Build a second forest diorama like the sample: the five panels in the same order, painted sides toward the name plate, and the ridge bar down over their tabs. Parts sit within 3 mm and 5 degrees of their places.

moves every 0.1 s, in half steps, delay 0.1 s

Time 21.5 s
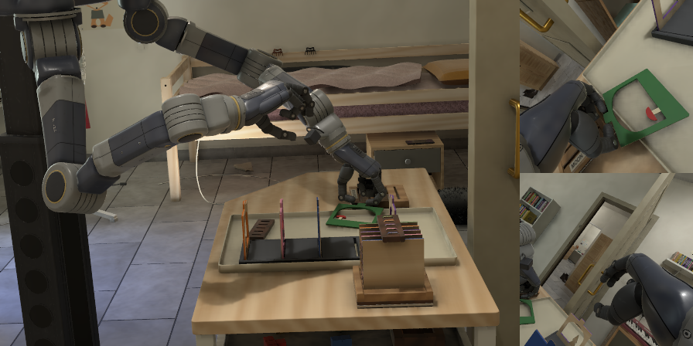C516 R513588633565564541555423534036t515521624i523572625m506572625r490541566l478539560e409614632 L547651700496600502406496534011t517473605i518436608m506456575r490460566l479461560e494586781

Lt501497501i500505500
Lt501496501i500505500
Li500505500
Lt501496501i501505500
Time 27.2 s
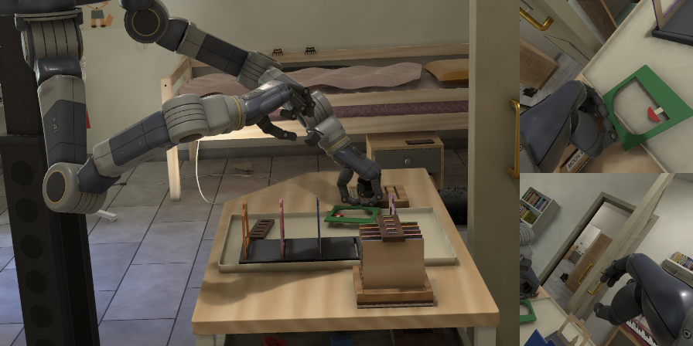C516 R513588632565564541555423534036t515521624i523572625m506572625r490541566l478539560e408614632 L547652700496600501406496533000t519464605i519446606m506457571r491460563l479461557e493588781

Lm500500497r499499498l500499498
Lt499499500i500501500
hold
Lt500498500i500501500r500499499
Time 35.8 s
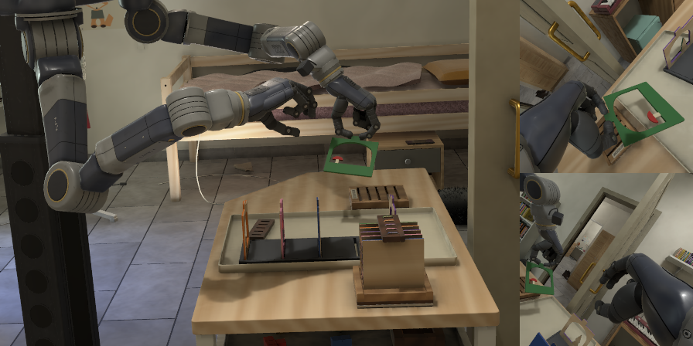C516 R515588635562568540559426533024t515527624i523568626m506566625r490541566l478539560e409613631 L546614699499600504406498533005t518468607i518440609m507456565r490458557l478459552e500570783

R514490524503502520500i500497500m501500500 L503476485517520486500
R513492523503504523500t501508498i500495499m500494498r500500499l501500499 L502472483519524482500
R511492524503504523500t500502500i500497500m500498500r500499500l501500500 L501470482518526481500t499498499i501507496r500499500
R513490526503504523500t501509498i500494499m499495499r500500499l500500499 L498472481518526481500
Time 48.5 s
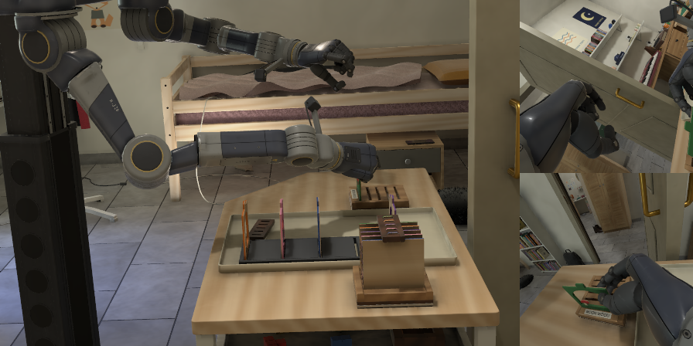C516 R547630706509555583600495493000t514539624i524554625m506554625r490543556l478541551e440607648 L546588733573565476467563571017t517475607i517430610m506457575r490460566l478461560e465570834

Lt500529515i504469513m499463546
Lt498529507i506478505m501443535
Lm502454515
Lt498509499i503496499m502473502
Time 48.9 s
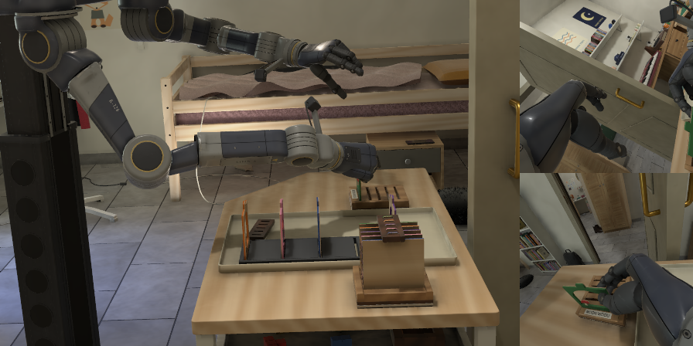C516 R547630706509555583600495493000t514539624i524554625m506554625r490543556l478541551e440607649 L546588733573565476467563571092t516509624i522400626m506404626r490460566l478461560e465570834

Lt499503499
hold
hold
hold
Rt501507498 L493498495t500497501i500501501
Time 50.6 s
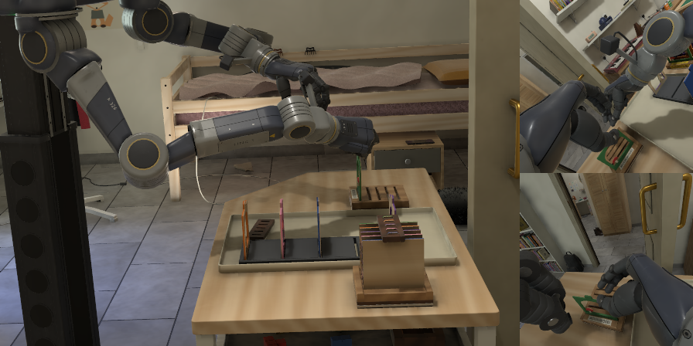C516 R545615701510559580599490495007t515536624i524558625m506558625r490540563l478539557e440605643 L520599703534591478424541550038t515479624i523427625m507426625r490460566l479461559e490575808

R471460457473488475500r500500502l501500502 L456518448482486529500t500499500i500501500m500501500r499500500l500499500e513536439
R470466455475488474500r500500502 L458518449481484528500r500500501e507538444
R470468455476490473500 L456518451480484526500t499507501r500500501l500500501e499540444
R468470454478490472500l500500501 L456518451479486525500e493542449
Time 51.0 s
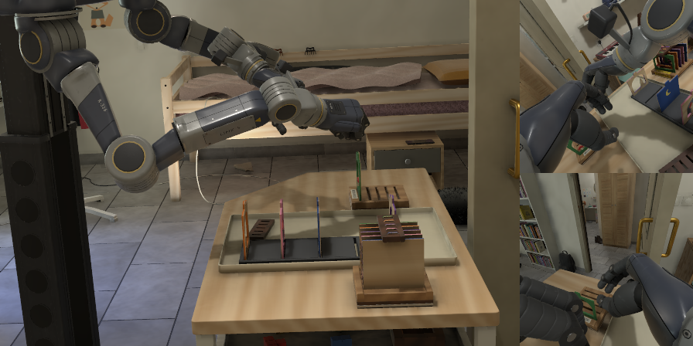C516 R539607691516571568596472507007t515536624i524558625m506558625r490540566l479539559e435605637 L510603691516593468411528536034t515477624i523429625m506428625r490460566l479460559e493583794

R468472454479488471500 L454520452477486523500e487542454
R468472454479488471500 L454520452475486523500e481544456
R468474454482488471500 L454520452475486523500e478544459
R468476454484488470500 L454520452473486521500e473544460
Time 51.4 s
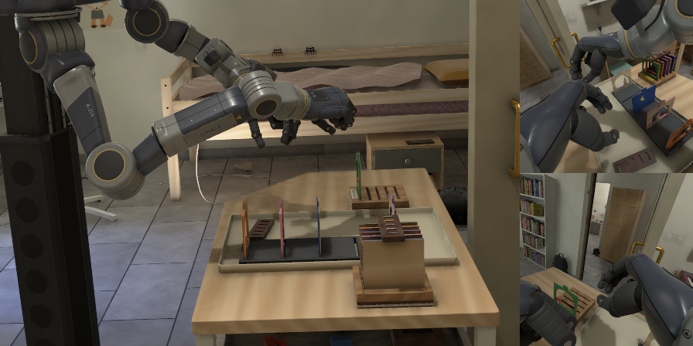C516 R533601680528577557586453521007t515536624i524558625m506558625r490540566l479539560e428607633 L500608680504588452403516521036t515478624i523428625m507427625r490460566l479461560e490593783

R467474452484490467500 L454520452472486520500e467546465
R467474452487490467500 L454522452472486517500e464544467
R467476452488488466500 L453526450473486514500e461542467
R469476451488488466500 L453532453476488511500e462538469
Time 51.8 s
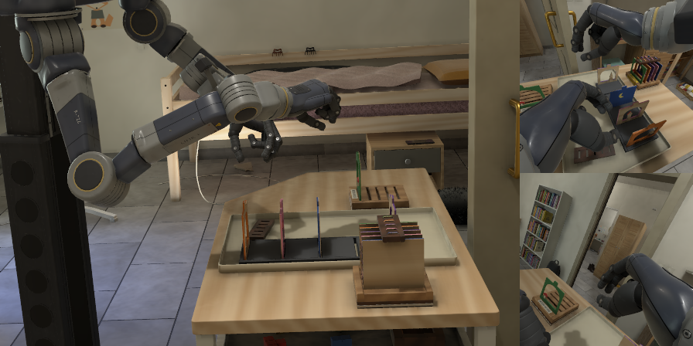C516 R526595667545573551567434535007t515536624i524558625m506558625r490540566l479539560e418611632 L488613666498574433400503506036t515478624i523428625m507427625r490460566l479461560e481605773

R470476452491490466500 L463534463485494507500e471526477
R471478454495490471500 L476532476494498502500e482514486
R472478458495492481500 L487520490
R477482465498496491500
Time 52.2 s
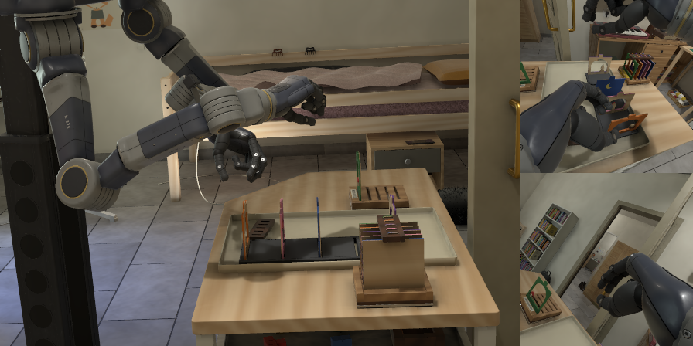C516 R520590656557565551549424542007t515536624i524558625m506558625r490540566l479539560e414612632 L483620660498569428400500503036t515478624i523428625m507427625r490460566l479461560e476609769

R488488481
R496496495500500500500
hold
R498498504 L500498503
hold
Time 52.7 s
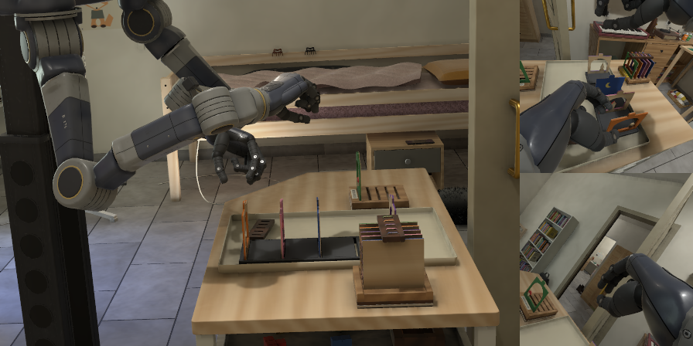C516 R518588653557564551548423543007t515536624i524558625m506558625r490540566l479539560e414612632 L483620660498570428400500503036t515478624i523428625m507427625r490460566l479461560e476609769

hold
R498500504 L500498503
R499500506
L500500503
L500500503
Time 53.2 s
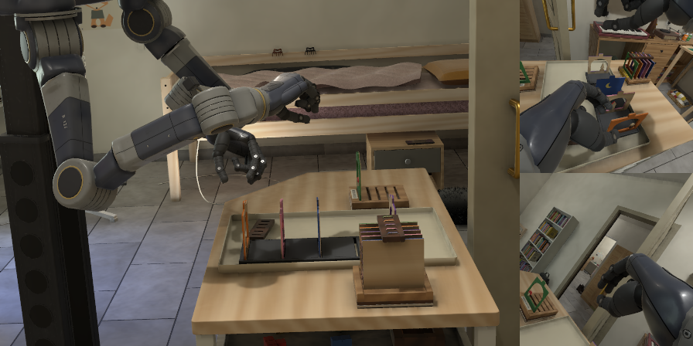C516 R518588654557564551548423543007t515536624i524558625m506558625r490540566l479539560e414612632 L483620660498570428400500503036t515478624i523428625m507427625r490460566l479461560e476609769

hold
hold
L513524487t500494500i500505500m500505500
L526548475
L519548472t500494500i500505500m500505500
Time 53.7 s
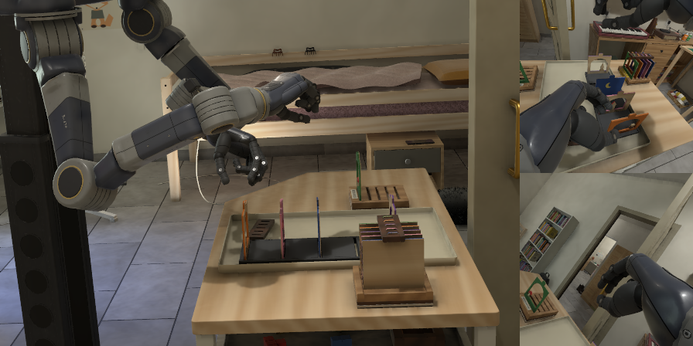C516 R518588654557564551548423543007t515536624i524558625m506558625r490540566l479539560e414612632 L485624658498570428400500503030t515476624i523431626m507430625r490460566l479461560e475610769

L504536476t500495500i500505500m500505500e500500484
L496526482498500501500t500496500i500505500m500505500e503498485
L497516487t500496500i500506500m500505500
L498506494t500496500i500506500m500505500
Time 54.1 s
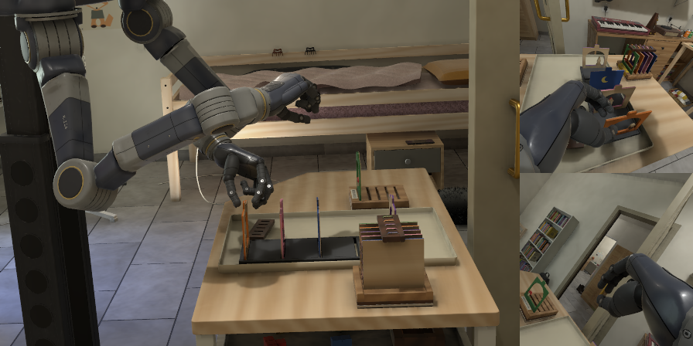C516 R518588654557564551548423543007t515536624i524558625m506558625r490540566l479539560e414612632 L487632653497569428400500503018t515469624i523437626m507436625r490460566l479461560e475610766

Lt500496500i500506500m500505500
Lt500496500i500506500m500505500
Lt500495500i500506500m500505500
Lt500495500i500506500m500505500
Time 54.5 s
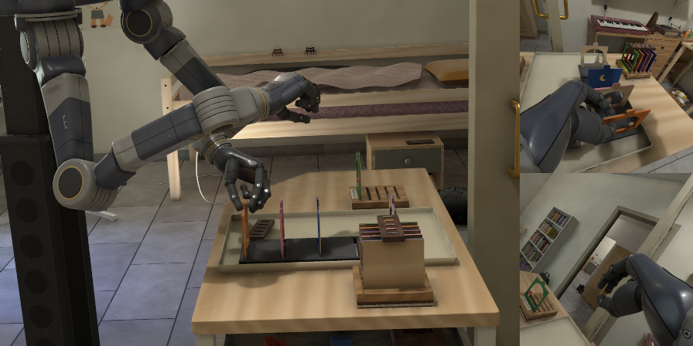C516 R518588654557564551548423543007t515536624i524558625m506558625r490540566l479539560e414612632 L487632652497569428400500504008t515465624i523443626m507442625r490460566l479461560e475610766

Lt500495500m500505500
Lt500498499m500501499
Lt500493498i499504498m499502499r500500498l500500499
Lt500490496i499506497m499503498r500500497l501500497
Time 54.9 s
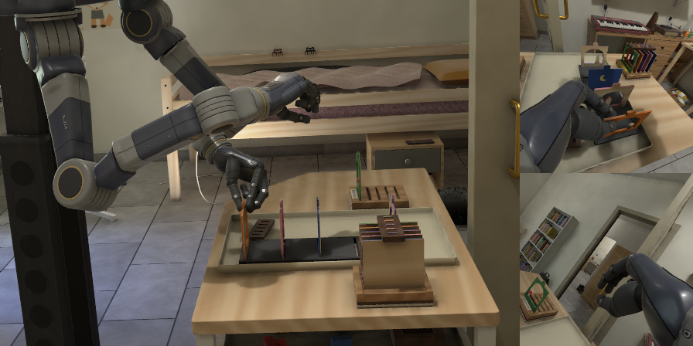C516 R518588654557564551548423543007t515536624i524558625m506558625r490540566l479539560e414612632 L487632652497569428400500503002t515463625i524447626m507446625r490460566l479461560e475610766

Li499505498r500500497
Lt501490497i499506498m500504499r500500497l501499497
Li498507498r500500497
R501500502t500495500i500504500m500505500 L500496503r500500497l500500498
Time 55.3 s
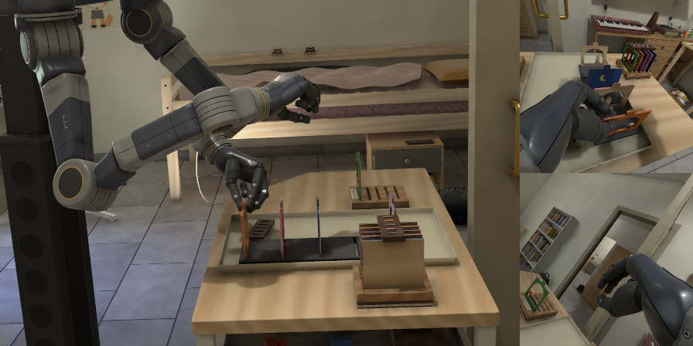C516 R518588654557564551548423543007t515536624i524558625m506558625r490540566l479539560e414612632 L487632652497569428400500503000t515462625i524448626m506447625r490460562l479460556e475610766

R513510500495504504500t500487500i500513500m500513500 L498484501m500503498r500500497l500500498
R527518499492510509500t500487500i500513500m500513500 L500466503
R533522500488516514500 L501452517r500499497l500499498
R533522500486520518500e509482483 L499446537e512490521
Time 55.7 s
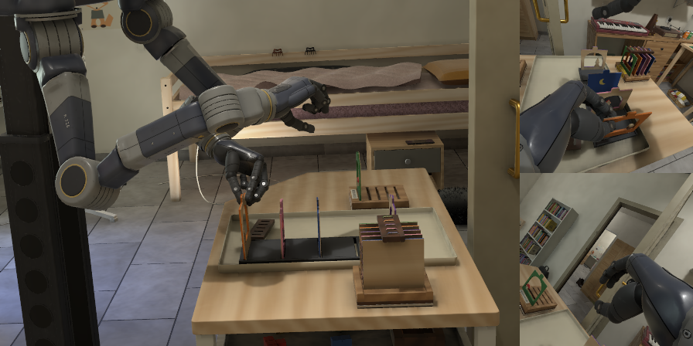C516 R524593653556571544556429543033t515523624i524571625m506572625r490540566l479539560e416611630 L487625653497569428400500503000t515462625i524448626m506447625r490460559l479460553e476609766

R531520501485522520500 L499456567e501500553
R531520501485524520500 L505474593r500499498l500499498e483512585
R532520502486524521500 L519488602e475510601
R534520501486524524500 L540496596e479496603
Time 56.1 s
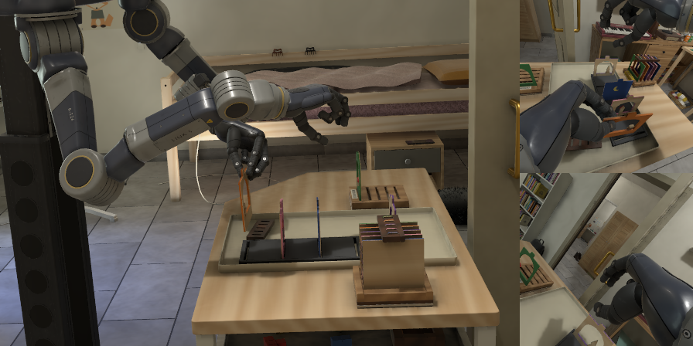C516 R531598652549583526574444538035t515522624i524572625m506572625r490540566l479539560e420606626 L489619671498569428400500503000t515462625i524448626m507446625r490459556l478459551e474610782

R537522499489524524500 L568500574r499498499e494478586
R536522497490524523500 L591500551e513466561
R535524496491524525500 L603500531e527460537
R535524496491524525500 L606500518e536458520
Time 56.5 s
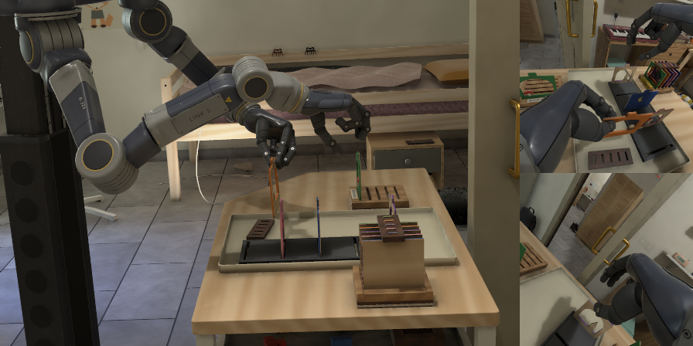C516 R539604650535593512589463527035t515522624i524572625m506572625r490540566l479539560e429599624 L508619683497569428400500504000t515462625i524448626m507446625r490457556l478458551e476604797

R534524498493522526500 L606498511e540456509
R534522498494522525500 L607498510e540454502
R533522497494524525500 L607498513e539452497
R533526497495524527500 L605498517e538452496
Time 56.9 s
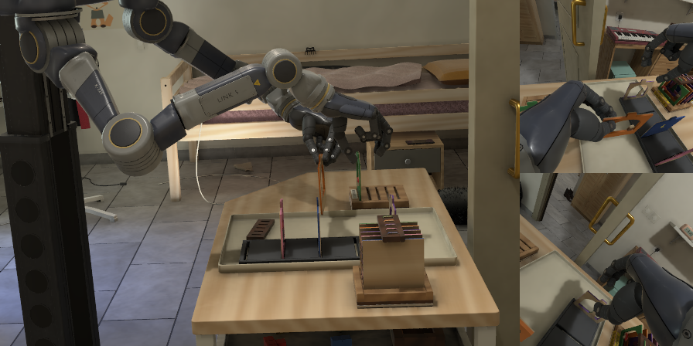C516 R547610649517599502598483512035t515522624i524572625m506572625r490540566l479539560e441590626 L533619686497569428400499504000t515462625i524448626m507446625r490457556l478458551e484593799

R530526496497522522500 L601498527e534450501
R528526496498518520500 L594498545
R523528497498512514500 L573498570
R516528498499508508500 L546498591e492460552
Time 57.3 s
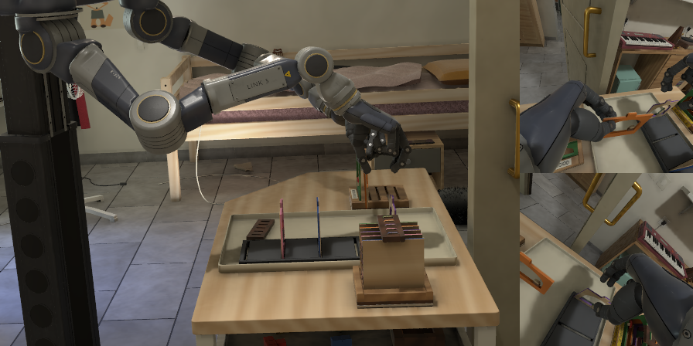C516 R553617648501600500600499498035t515522624i524572625m506572625r490540566l479539560e451583632 L553619695497569428400499504000t515462625i524448626m507446625r490457556l478458551e489583802

R504518499 L521498604e480464565
R498504501 L506500607e469470568
L500504597e466478557
L499510580e469482545
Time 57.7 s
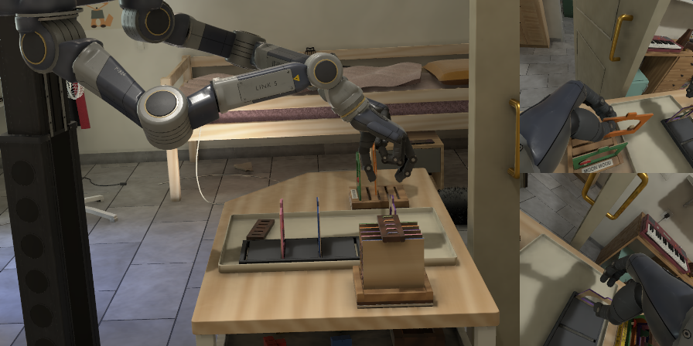C516 R554619648500600500600500497035t515522624i524572625m506572625r490540566l479539560e452583633 L557619719498569428400500503000t515462625i524448626m507446625r490457556l478458551e482576817

L499518554
L499522534
L497514515t502490497
hold
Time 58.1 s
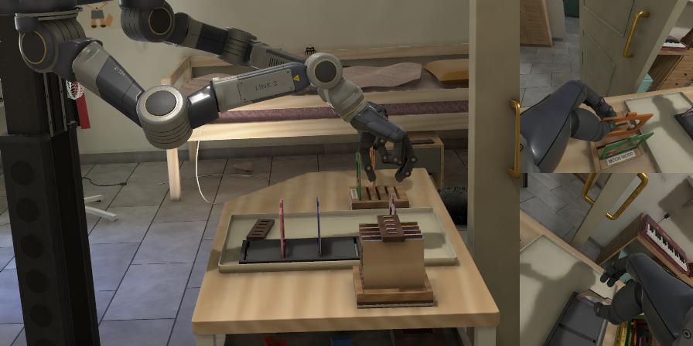C516 R554619648500600500600500497035t515522624i524572625m506572625r490540566l479539560e452583634 L557623727497569428400500503000t515462625i524448626m507446625r490457556l478458551e478576822

hold
hold
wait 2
R498498497 L496498495
hold
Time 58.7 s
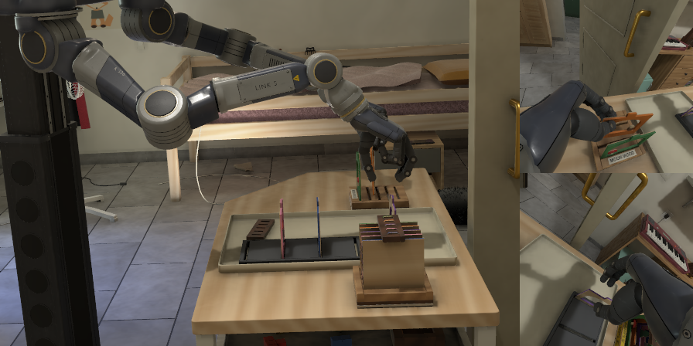C516 R554619648500600500600500497035t515522624i524572625m506572625r490540566l479539560e452583633 L557623727497569428400500504000t515462625i524448626m507446625r490457556l478458551e478576822

hold
hold
L493500501497496502500
L488504504492492503500
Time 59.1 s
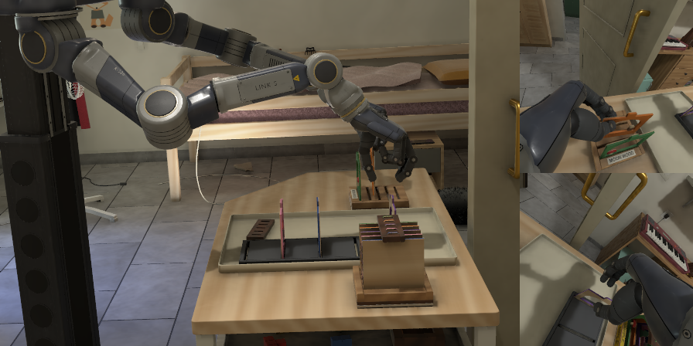C516 R554619648500600500600500497035t515522624i524572625m506572625r490540566l479539560e452583633 L557623727497569428400499503000t515462625i524448626m507446625r490457556l478458551e478577822

L486508508488490504500
L485508507489490506500
L488504504491492505500
L491504505492494503500
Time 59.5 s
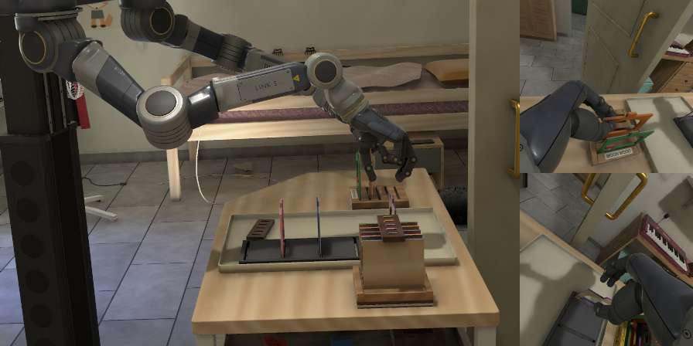C516 R554619648500600500600500497035t515522624i524572625m506572625r490540566l479539560e452583633 L555625728500564423400496497000t515462625i524448626m507446625r490457556l478458551e474581823

L494508502497498502500
L497514500e506498495
L498512504501500502500e506494498
L499504508e506492501
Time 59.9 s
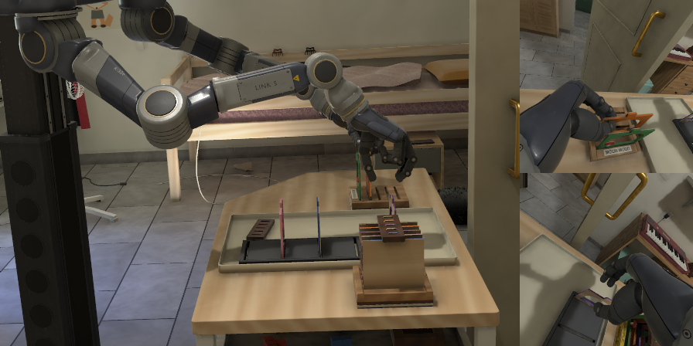C516 R554619648500600500600500497035t515522624i524572625m506572625r490540566l479539560e452583633 L554627729500561421400494495000t515462625i524448626m507446625r490457556l478458551e473582823

L497502500508500501500
L499502488517500502500
R496498498 L499502483516500500500t503489496i498507497m500503499
L499504486511500501500
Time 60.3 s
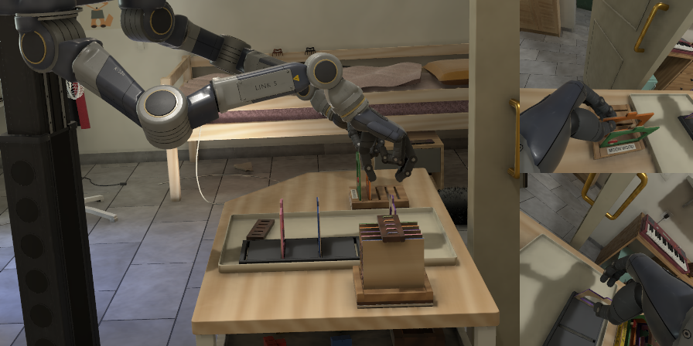C516 R554619648500600500600500497035t515522624i524572625m506572625r490540566l479539560e452583633 L554629729500567426400493494000t515462625i524448626m507446625r490457556l478458551e475581822

L497502490506500501500
hold
hold
L497498500
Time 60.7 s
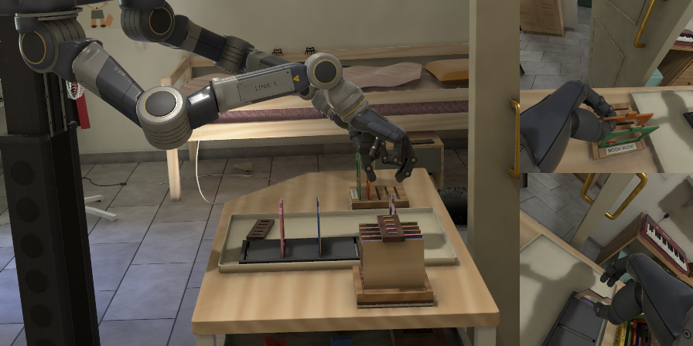C516 R554619648500600500600500497035t515522624i524572625m506572625r490540566l479539560e452583633 L554630727499570428400493494000t516462624i524448626m507446625r490457556l478458551e476581821

R499502498t500505500i500496500m500497500 Lt502492498i499505498m499503499
R506518498i500495500m500496500 L497500500t501497499i500502499m500501499
R512534499502502499500t500505500i500495500m500496500 Lt500501500i500499500m500499500
R507540499t500504500i500495500m500496500 Lt500502500i500498500m500498500
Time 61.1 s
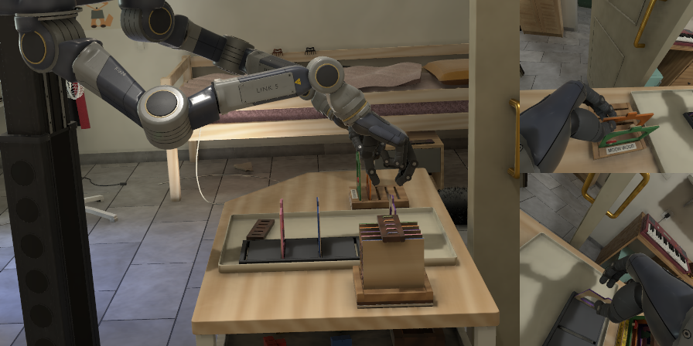C516 R555622647500600500600500496028t515526624i524568625m506569625r490540566l479539560e453583634 L554630727499570428400493494001t516463625i524448626m507446625r490457556l478458551e476581821

R500538500t500504500i500495500m500496500 L499496498t500503500i500497500m500496500
R497530500t500504500i500495500m500496500 L497492500t500503500i499497500
R497518500t500504500i500495500m500496500 L496484498t500501500i499495500m500497500r500501502l500501501
R497508500t500503500i500495500m500496500 L496468498m500499500r500502504l500501504
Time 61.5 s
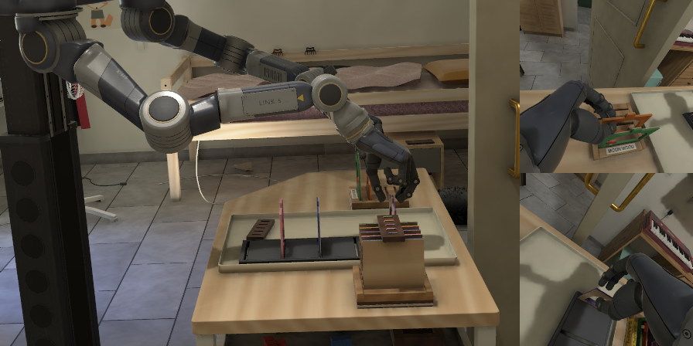C516 R556630647500600500600500496016t515531624i524561625m506564625r490540566l479539560e452586637 L554628727499570428400493494009t515466625i523444626m507441625r490457556l478459551e476581821

R497502500t500504500i500495500m500496500 L497452500t500499500r501503505l500501503e511470507
Rt500504500i500495500m500496500 L497448500r500501506l501501505
Rt500504500i500494500m500496500 L497454500
Rt500504500i500494500m500496500 L497464500r500500504l500500503
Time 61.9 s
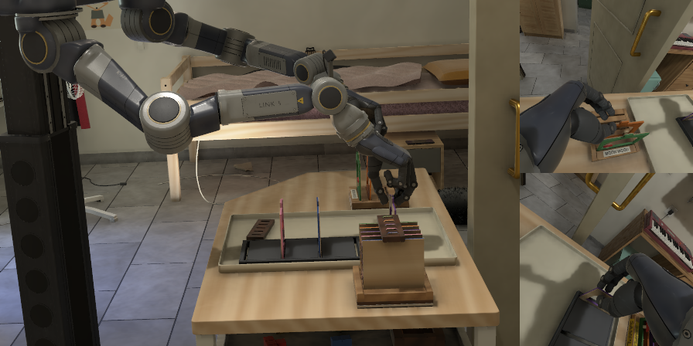C516 R556631647500600500600500496006t515536624i524555626m506559625r490540566l479539560e452586637 L554618727500570429400493494009t515465625i523441626m507441625r490459563l478460557e478575823

Rt500504500m500496500 L498476497l500500502
Rt500499500i499498499m500496500 L499488498r500500502
Ri499499499m500495500
Rt500502499i499498499m500498500 Lr500500501l501500501
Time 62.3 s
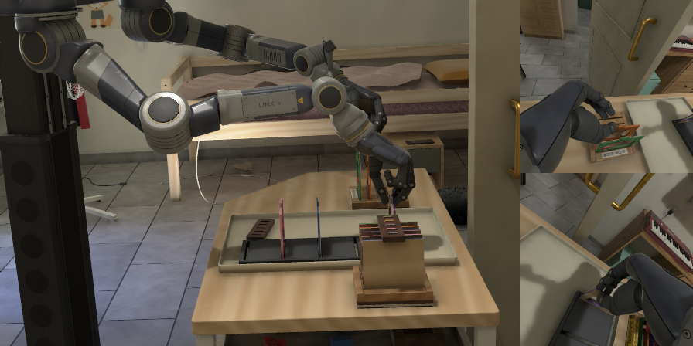C516 R556631647500600500600500496002t515535625i524553626m506553625r490540566l479539560e452586637 L554615727499570428400493494009t515465625i523441626m507441625r490460565l478460559e478574823

Rt500508498i499496499m500500499r500500499l500500499
Rt501512497i499495499m500499498r500500497l500500497 Ll500501501
Rm499498498l501500497
R497496500t501509498i499494498m499497499r500500497 L494496499500502500500t500504500i500497500m500496500
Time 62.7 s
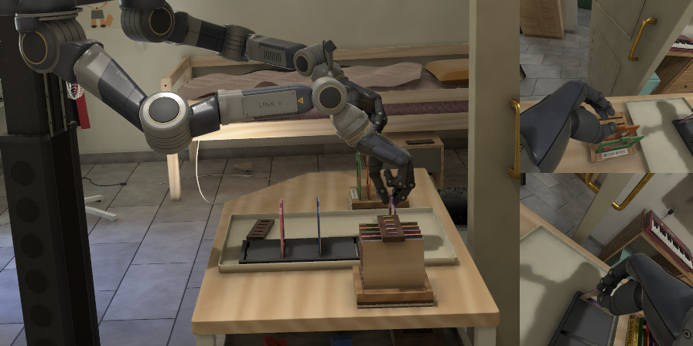C516 R556631647500600500600500496000t515538624i524553626m506554624r490540564l479539557e452586637 L555615727499570428400493494009t515465625i523441626m507441625r490460566l478461560e478574823

R497484500t500508498r500500497l501501498 L490488500502506499500t500512500i500488500m500488500
R496466501r500500497l501500498 L486480501502510499500t500513500i500487500m500487500l501500500e504478505
R492450509500498500500r500500497l500500498 L486476501502516499500e505470506
R486440521499494498500r500500497l500500498 L486478501502520499500
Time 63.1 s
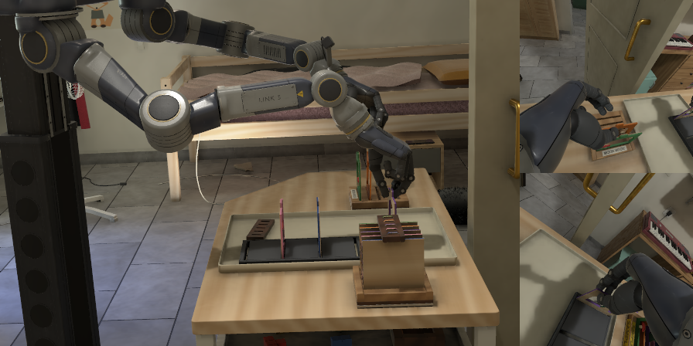C516 R556624648500600500600500496000t515538625i524552626m506554625r490540560l479540555e453584636 L552612727494571429400493501034t515477625i523428626m507428625r490460566l479461560e478570825

R475446540497484500500 L486480501504522499500
R467458554496472501500t501509497m500497498r500501498l500501498e497494490 L487478500504524499500
R465470558496466501500 L487478500503526498500
R465476556496464501500 L487478500503526498500
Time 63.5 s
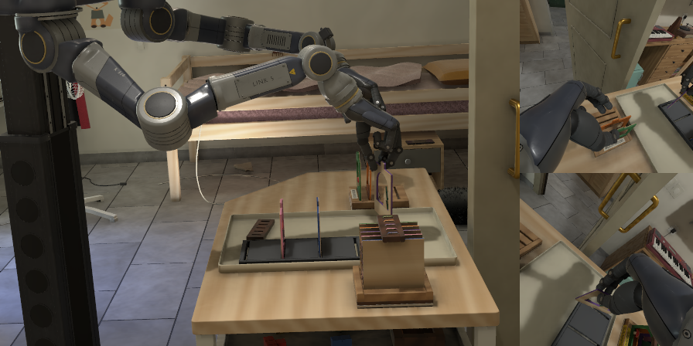C516 R550614659501600497599499515000t515538625i524552626m506554625r490541558l479541552e452584633 L549607728482572433402494519036t515479625i523427626m507427625r490460566l479461560e478569825

R462482555494464499500r499501499l500501499 L487478500503526498500
R461484554496464498500 L487480500503528498500
R461484551496464498500 L487480500503528498500
R463482550496464498500r500501499 L486478498503526498500e514498486
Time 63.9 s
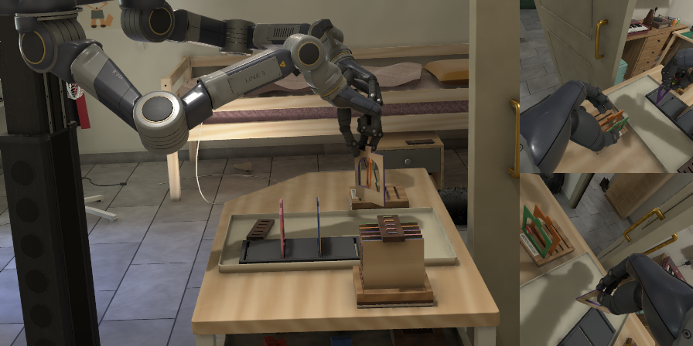C516 R542611671504600493591499542000t515538625i524552626m506554625r490541557l478542552e450585633 L547603728470574440408495539036t515479625i523427626m507427625r490460566l479461560e480570823

R463484550496464498500 L486478498502526496500e516490488
R462484548496464498500 L487478500502526496500e516494485
R462484548496464498500 L486480501503526498500e518494484
R460484547498464497500 L484480500503526498500
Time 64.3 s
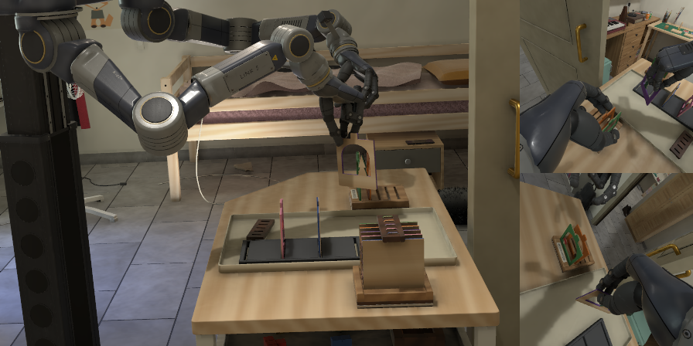C516 R534607682508599491576500565000t515538625i524552626m506554625r490542556l478542551e450586633 L544599729461576449418496557036t515479625i523427626m507427625r490460566l479461560e483569820

R462484545498462497500 L487478500502526496500
R462484543498464497500 L486478498500526497500
R464484541498464497500e507492502 L486478498503526498500
R464484541498464497500e508490504 L486478498502526496500
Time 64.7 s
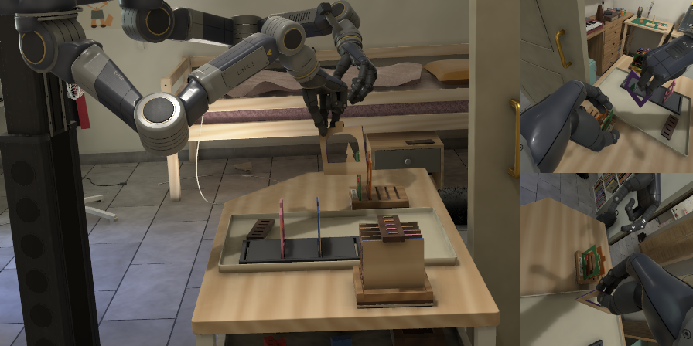C516 R527604693513599492554500584000t515538625i524552626m506554625r490542556l478542551e451585633 L541594729453578458431497572036t515479625i523427626m507427625r490460566l479461560e486567817

R465482540498464497500e509492508 L486478498502526496500
R465482540499464496500e509494508 L484480500500526497500
R466484537499464496500 L486480498500526497500
R466484537499464496500 L486478498502526496500
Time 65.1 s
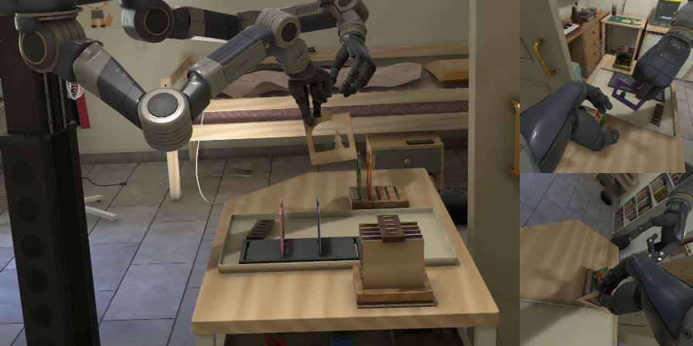C516 R520601702518598495528500596000t515538625i524552626m506554625r490542556l478542551e453584635 L538590730448580469447499585036t515479625i523427626m507427625r490460566l479461560e490564812

R467484536499464496500 L484478500502526496500
R469484535501464494500 L484480500500526497500
R469484535501464494500 L483480498500526497500
R470484534499466496500 L485480497500524497500e517476476
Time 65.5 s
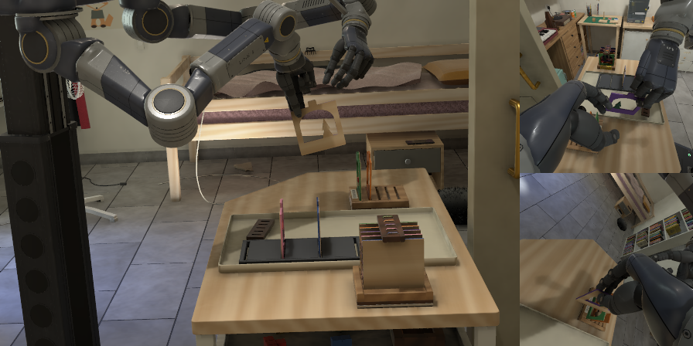C516 R513597710523597500500500600000t515538625i524552626m506554625r490542556l478542551e455583638 L535585730445581480465499594036t515479625i523427626m507427625r490460566l479461560e493561808

R472484535499470496500 L484478500500520497500e512478483
R474484538502474496500 L483478501500516497500
R476484537502482499500 L483476501500512497500
R481486530500492500500 L483478501500508497500
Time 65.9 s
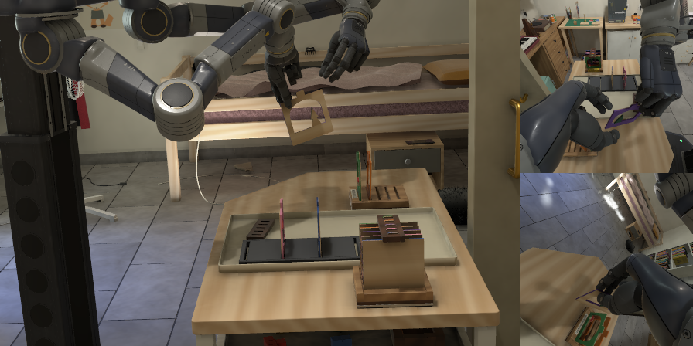C516 R509594718525597505482500598000t515538625i524552626m506554625r490542556l478542551e458581641 L533581731445582487477500597036t515479625i523427626m507427625r490460566l479461560e495558806

R488492517 L487486500
hold
R497500500502500499500 L498498497
hold
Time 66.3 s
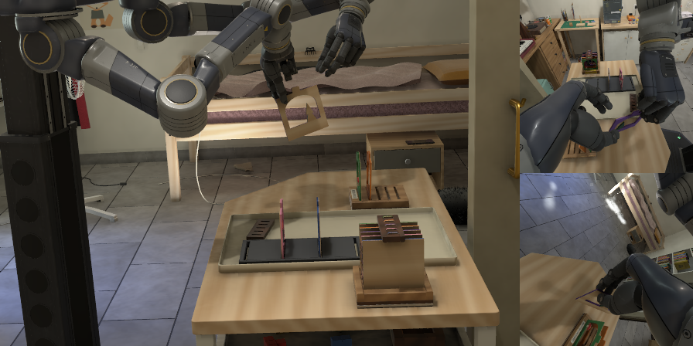C516 R507593722525597505480500598000t515538625i524552626m506554625r490542556l478542551e459580644 L531579731445583488479500598036t515479625i523427626m507427625r490460566l479461560e495557806

L495502497t500494500i500505500m499504500
L488520491496494501500i500506500m499505500
L482536484491488502500t500494500i500506500m500505500
L478538485491488502500t500495500i500506500m500505500
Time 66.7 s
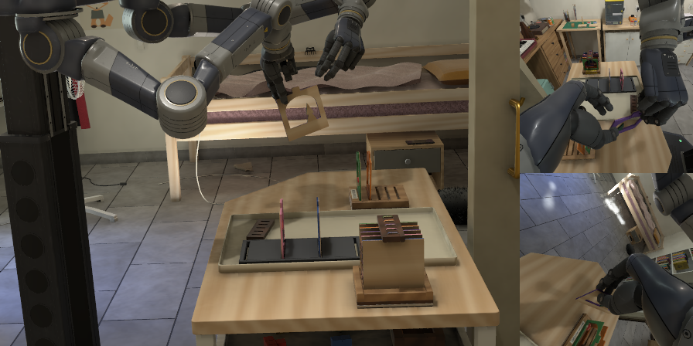C516 R507593722525597506480500598000t515538625i524552626m506554625r490542556l478542551e459580644 L530582730445582485476502597027t515474625i523432626m506431625r490460566l479461560e494559807

L473534488494492502500t500495500i500506500m500505500e482530519
R498498497 L478526492497494502500t500496500i500507500m500505500
L484518492t500495500i500507500m500505500
Lt500495500i500507500m500505500
